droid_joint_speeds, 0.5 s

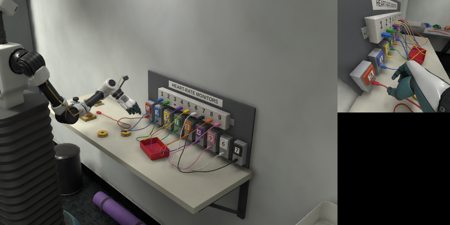R joints 19 10 85 -36 -87 115, 508 -431 962, 50 -18 -85, -34 -94 0, 12, tips 15 27 125, 15 66 125, 7 43 74, -10 41 66, -21 39 60. Torso joints 444. Base. Camera -1085 -1590 1829, 79 47 -41, 51 -86 1

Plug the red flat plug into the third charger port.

[-0.09, -0.04, 0.32, 0.01, -0.11, -0.20, 0.81, 0.000, -0.008, 0.000, 0.001, 0.008, 0.000, 0.000, 0.000, 0.000, 0.000, 0.000, 0.000, 0.000, 0.000, 0.000, 0.000, 0.000, 0.000, 0.000]
